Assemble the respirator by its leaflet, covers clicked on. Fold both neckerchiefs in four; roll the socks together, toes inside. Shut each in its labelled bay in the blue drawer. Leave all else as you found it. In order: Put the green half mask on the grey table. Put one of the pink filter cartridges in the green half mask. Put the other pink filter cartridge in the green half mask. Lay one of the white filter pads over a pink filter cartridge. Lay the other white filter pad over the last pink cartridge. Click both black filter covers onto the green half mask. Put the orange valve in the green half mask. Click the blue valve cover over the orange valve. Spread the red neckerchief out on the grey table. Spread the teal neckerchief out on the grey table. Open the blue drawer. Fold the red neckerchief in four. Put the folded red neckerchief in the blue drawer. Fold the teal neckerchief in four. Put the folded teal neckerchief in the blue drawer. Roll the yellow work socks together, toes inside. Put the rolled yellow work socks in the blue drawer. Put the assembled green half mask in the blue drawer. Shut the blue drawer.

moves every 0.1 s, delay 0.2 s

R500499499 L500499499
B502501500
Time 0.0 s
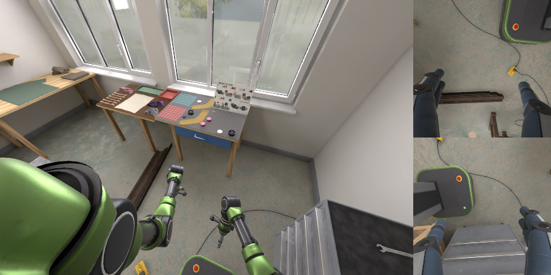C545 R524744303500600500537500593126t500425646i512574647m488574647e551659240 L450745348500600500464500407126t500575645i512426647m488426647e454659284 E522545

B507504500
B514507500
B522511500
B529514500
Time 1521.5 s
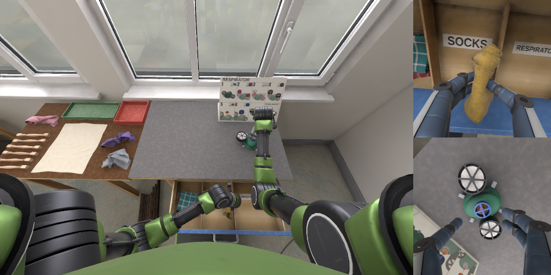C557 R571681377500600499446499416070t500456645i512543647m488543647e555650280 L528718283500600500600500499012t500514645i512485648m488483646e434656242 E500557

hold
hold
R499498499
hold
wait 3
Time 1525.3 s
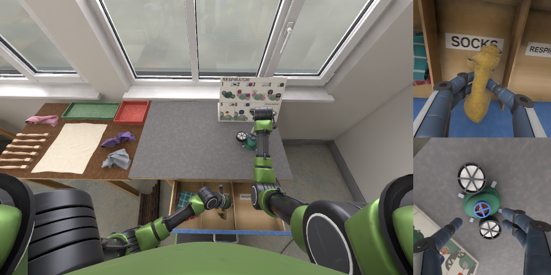C557 R571681377500600499446499416070t500456645i512543647m488543647e555650280 L518727283506600500600494498012t500514645i512485648m488483646e427655236 E500557

L484510500
L484510500
L485510499501500501500
L488509499
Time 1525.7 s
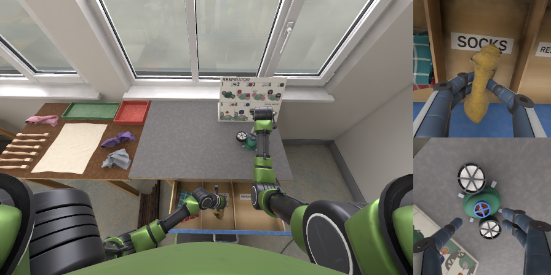C557 R571681377500600499446499416070t500456645i512543647m488543647e555650280 L512731283507600500600493498012t500514645i512485648m488483646e425654233 E500557

L491508499500500502500
L495507500500500505500
L499506500500500507500
R500499500 L501504500501500506500
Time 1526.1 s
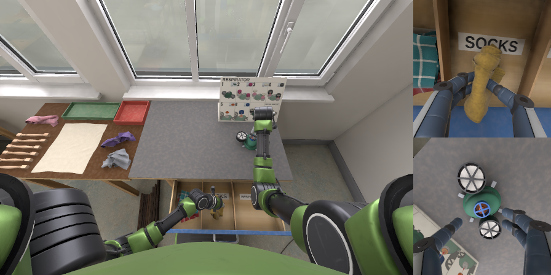C557 R571681377500600499446499416070t500456645i512543647m488543647e555650280 L509734283505600500600495498012t500514645i512485648m488483646e424654232 E500557

L500502499500500504500
hold
hold
hold
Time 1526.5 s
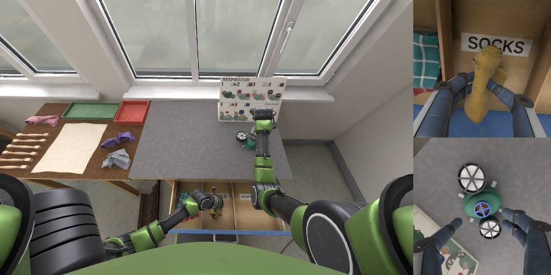C557 R571681377500600499446499416070t500456645i512543647m488543647e555650281 L509736283499600500600501498012t500514645i512485648m488483646e426654234 E500557

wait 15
L501501499500501502500
L501502499501501504500
L502503499501500505500
L502503499500500506500
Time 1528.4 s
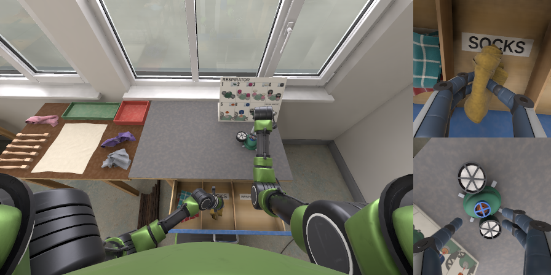C557 R571681377500600499446499416070t500456645i512543647m488543647e555650281 L509736283498600500600502498012t500514645i512485648m488483646e426654235 E500557

L502503499500500508500
L502503499500501509500
L504503499500501510500
L505502499500500510500
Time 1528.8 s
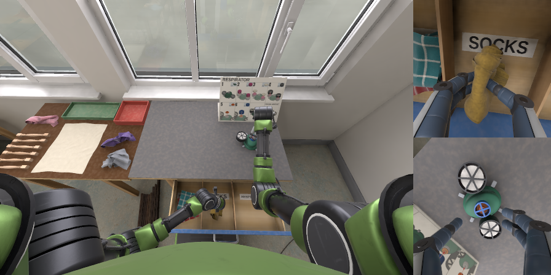C557 R571681377500600499446499416070t500456645i512543647m488543647e555650281 L509737283490599501599510498012t500513645i512485648m488483646e429655238 E500557

L507501500500500512500
L508500500501500513500
L509500499501500514500
L510500499501500513500
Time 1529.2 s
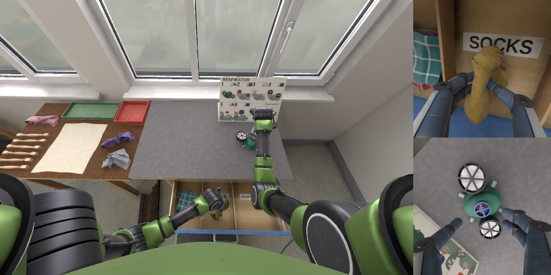C557 R571681377500600499446499416070t500456645i512543647m488543647e555650281 L511738283477597501597523498012t500513644i512485648m488483646e435656242 E500557

L510501499500500513500
L510501499500500512500
L510502499500500512500
L510501499500500512500
